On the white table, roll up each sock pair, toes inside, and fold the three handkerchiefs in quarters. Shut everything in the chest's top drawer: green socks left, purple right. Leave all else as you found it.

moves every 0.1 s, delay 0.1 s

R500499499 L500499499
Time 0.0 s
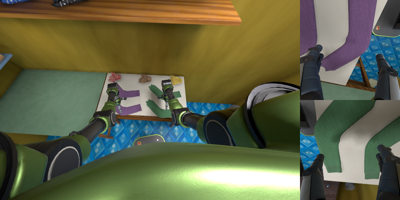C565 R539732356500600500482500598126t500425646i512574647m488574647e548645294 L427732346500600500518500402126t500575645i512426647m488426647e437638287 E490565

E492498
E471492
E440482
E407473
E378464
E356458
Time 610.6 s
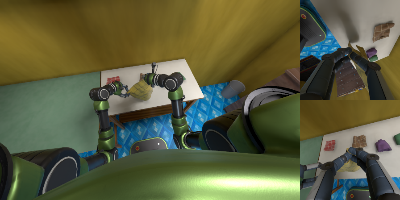C562 R497626362477568569597521512000t500497646i512505647m488507648e550651268 L458653348533591524518469593000t500507646i512496648m488497648e445651244 E489563

R507507497487521503500 L492485497505496512500
R507507496488521503500 L493485497505496512500
R507508496488521504500 L493486497505496511500
R507508496489520505500 L494486497505497511500
R507508496490520508500 L494487497505497510500
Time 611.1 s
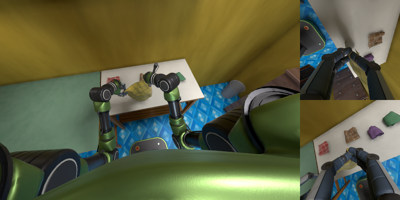C562 R500629361492579561595525480000t500497646i512505647m488507648e549651269 L455647347517593532519465592000t500506646i512496648m488497648e445651243 E489563

R508508496491520510500 L495487497505497510500
R508509496492520512500 L495487497506497510500
R508509495493519513500 L495487497506497510500
R508509495494519513500 L495488497506497509500
R508509495494519513500 L496489497506498509500
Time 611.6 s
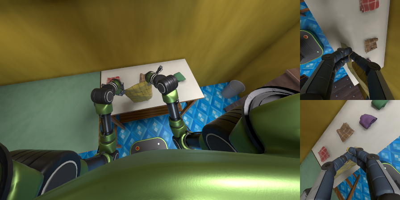C562 R503633360494584555582535455000t500497646i512505647m488507648e551651266 L453643347504592539520461590000t500506646i512496648m488497648e445652241 E489563

R508510495494520513500 L496489497506498509500
R508510495494519513500 L496489497506498509500
R508510495495518512500 L496489497506497509500
R507508496496515509500 L497491498505498507500
R506506497497512507500 L498494498504498506500
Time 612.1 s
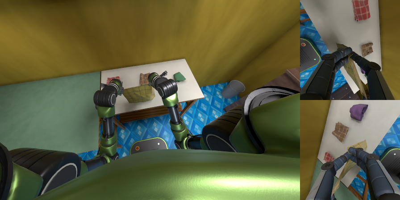C562 R506637358492587549561543433000t500497646i512505647m488506648e553652261 L451639346492589546522457587000t500507646i512496647m488497648e445652239 E489563

hold
hold
L497499499
hold
hold
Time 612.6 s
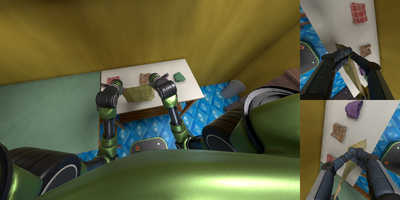C562 R506638357492587548555544429000t500497646i512505647m488506648e554652260 L451638346489587547523456587000t500507646i512496648m488497648e445652238 E489563

hold
hold
hold
hold
hold
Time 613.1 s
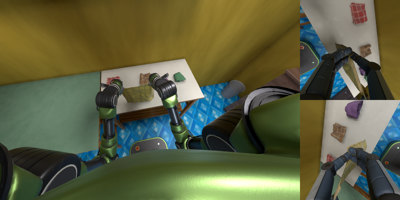C562 R506638357492587548555544429000t500497646i512505647m488506648e554652260 L451638346489587547523456587000t500507646i512496648m488497648e445652238 E489563

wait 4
R503502497 L499503496
R503506495 L500507494
R502513492500501499500 L501514492
R501519492 L502519492
R500523498499501499500 L500523498499499501500
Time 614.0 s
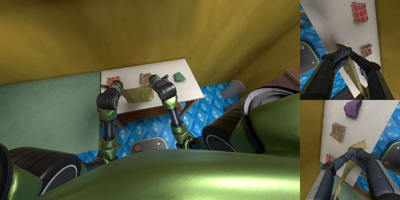C562 R506642355492587548554544428000t500497646i512505647m488506648e556651257 L452642344489587547523456587000t500507646i512496648m488497648e445651234 E489563

R499523507499502499500 L498523507499498501500
R497521517499502499500 L496521517498497501500
R496518524499503499500 L495518524498497500500
R496515527498502499500 L494515527498497500500
R496513529498502498500 L494514528498498500500
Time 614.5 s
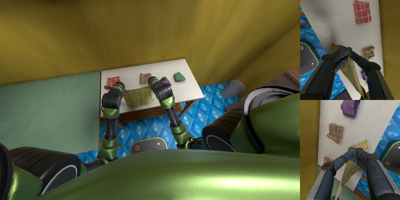C562 R505650363495589546552542426000t500497646i512505647m488506648e554652258 L450650352487588545520458589000t500507646i512496647m488497648e445652237 E489563

R496512529498502498500 L494512528498498500500
R495511529498502498500 L493511528497498500500
R495510529498501499500 L493511529497498500500
R495510529497501499500 L493511529497498500500
R496511529 L494512529497499500500
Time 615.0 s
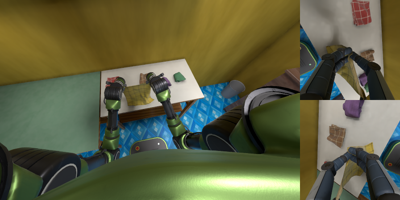C562 R503654373497590543551539423000t500497646i512505647m488506648e549651268 L448654362486590541518461590000t500507646i512496647m488497648e446651247 E489563

R496512529498501499500 L494513528498499499500
R496513528498501499500 L493514528498499499500
R496514528498501499500 L493514527498499499500
R496514528 L493514527498499500500
R496516527498500499500 L494516526498499500500
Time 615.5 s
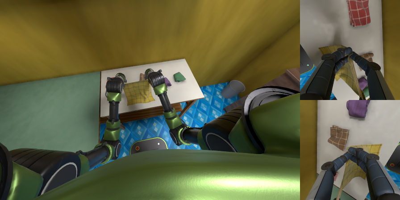C562 R500660385498591540550536421000t500497646i512505647m488506648e545650277 L446660374486591538517464592000t500507646i512496648m488497648e446650257 E489563

R496517526 L494518525498499500500
R496518525498500499500 L494519524498499499500
R497521523498501500500 L494521522
R497522521 L495523521499499499500
R498525516498501500500 L496526516498499499500
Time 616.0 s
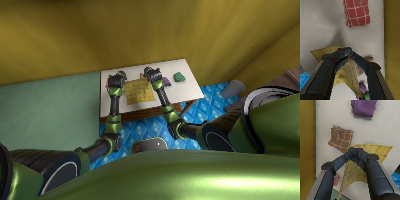C562 R498668394499593537550533420000t500497646i512505647m488506648e542648284 L444668383487593535515467593000t500507646i512496648m488497648e446648264 E489563

R499527511 L497528511
R501529506 L497529505498499499500
R501528502499500499500 L498529501
R501524500 L498524500
R501518499499500499500 L499519499499500500500
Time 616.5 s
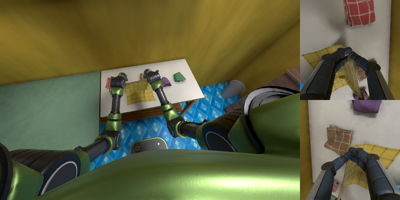C562 R498679397499593536549531419000t500497646i512505647m488506648e542647285 L444679386487593533514469594000t500507646i512496648m488497648e446647266 E489563

hold
R502505500
hold
hold
hold
